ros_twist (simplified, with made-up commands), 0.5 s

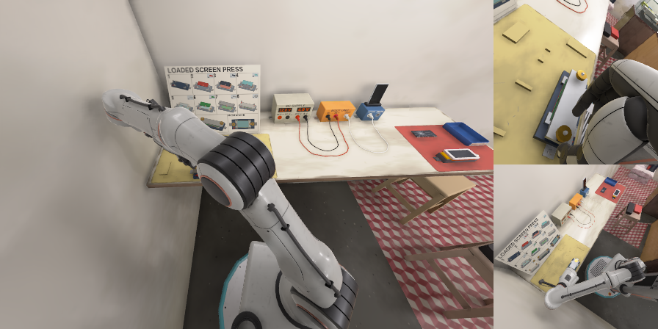R 400 458 72, 1 1 -100, 16 -99 -1, 30, tips 21 30 176, 21 103 178, 9 61 105, -14 57 93, -30 55 85. Base. Camera 16 173 588, 62 11 -78, 18 -98 0

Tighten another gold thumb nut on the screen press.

twist: {linear: {x: 0.005, y: -0.019, z: 0.015}, angular: {x: -0.01, y: -0.01, z: 0.70}}
gripper: {position: 0.031}
thumb: {thumb_x: 0.000, thumb_y: 0.000, thumb_z: 0.000}
index: {index_x: 0.000, index_y: 0.000, index_z: 0.000}
middle: {middle_x: 0.000, middle_y: 0.000, middle_z: 0.000}
ring: {ring_x: 0.000, ring_y: 0.000, ring_z: 0.000}
little: {little_x: 0.000, little_y: 0.000, little_z: 0.000}
cmd_vel: {linear: {x: 0.000, y: 0.000}, angular: {z: 0.000}}
